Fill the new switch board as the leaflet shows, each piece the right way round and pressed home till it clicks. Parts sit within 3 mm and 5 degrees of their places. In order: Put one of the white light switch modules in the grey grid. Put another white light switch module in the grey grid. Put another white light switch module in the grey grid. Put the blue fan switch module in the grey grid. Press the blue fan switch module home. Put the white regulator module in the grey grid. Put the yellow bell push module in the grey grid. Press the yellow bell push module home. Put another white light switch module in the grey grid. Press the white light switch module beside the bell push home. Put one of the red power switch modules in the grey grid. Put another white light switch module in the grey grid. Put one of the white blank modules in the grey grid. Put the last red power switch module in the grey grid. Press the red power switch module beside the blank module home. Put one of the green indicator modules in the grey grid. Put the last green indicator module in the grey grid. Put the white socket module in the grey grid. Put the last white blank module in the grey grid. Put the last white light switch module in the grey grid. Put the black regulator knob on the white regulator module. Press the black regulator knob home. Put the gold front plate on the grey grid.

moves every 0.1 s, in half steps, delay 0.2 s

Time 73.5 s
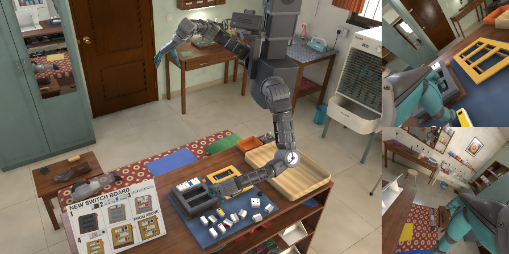C536 R467676632499600500401499489096t515488623i521606624m504606625r487607622e527656715 L536826526500600501551501414039t515490624i515417625m507457574r490460566e622764546

hold
hold
hold
hold
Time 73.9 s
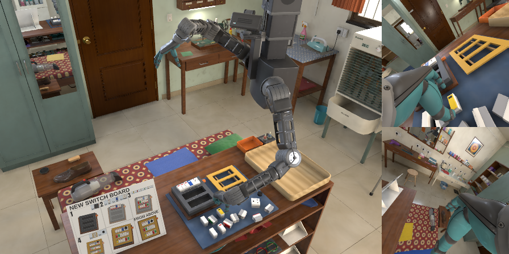C536 R467676632499600500401499489096t515488623i521606624m504606625r487607622e527656715 L539829522500600500551501414038t515490624i515417625m507457574r490460566e621764545

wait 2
L496526497499502498500
L494550496496502497500
L495550498
L498532501
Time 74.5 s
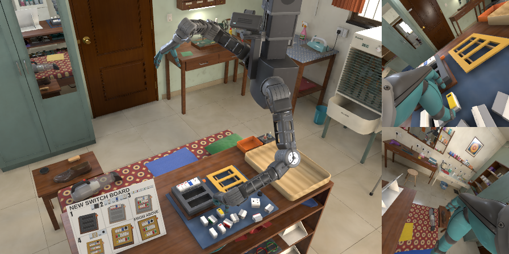C536 R467676632499600500401499489096t515488623i521606624m504606625r487607622e527656714 L539834521501600499550499414038t515490624i515417625m507457574r490460566e619765545

L500516500
hold
hold
hold
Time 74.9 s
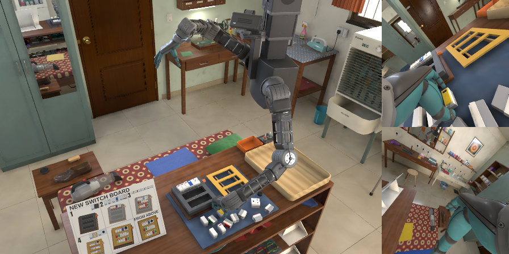C536 R467676632499600500401499489096t515488623i521606624m504606625r487607622e527656714 L539839521501600499550498413038t515490624i515417625m507457574r490460566e617765546

hold
Lt500488500i500512500
Li500513500
Lt500489500i500512500
Lt500502500i500501500
Lt501494499i501508498m500500499r500500499
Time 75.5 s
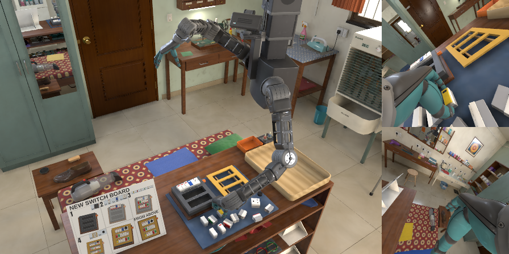C536 R467676632499600500401499489096t515488623i521606624m504606625r487607622e527656714 L539839521501600499550498414026t515482624i515425625m507457574r490460566e617765546

Lt501486498i502515497m500500497r500500497
Lt502480496i503518496
Li502517496m500500497r500500497
L498486501t502479495i502520495m500500497r500500497
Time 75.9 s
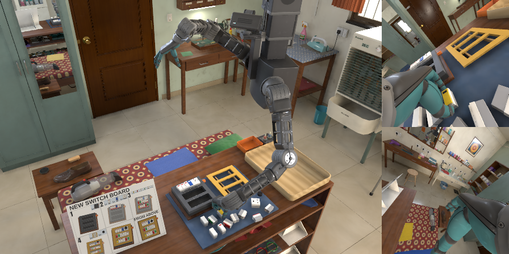C536 R467676632499600500401499489096t515488623i521606624m504606625r487607622e527656715 L539839521501600499550498414026t515483624i515427625m507457573r490460564e617765546

L497462499m500500497
L478438501m500500497r500500497
L449420509m500500497
L416420515t501480496m500500497r500499497
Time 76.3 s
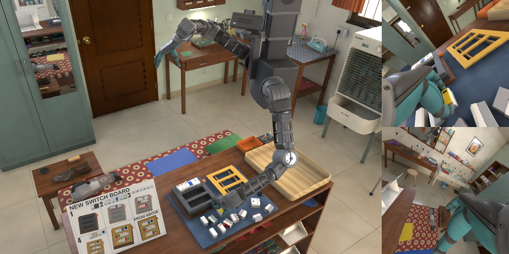C536 R467676632499600500401499489096t515488623i521606624m504606625r487607622e527656715 L538833521501600499550498414024t515481624i515427625m507457568r490460560e618764545

L396434518503500501500
L388456520503498501500m500499498
L384476522m500499498r500499499
L398494519501500502500
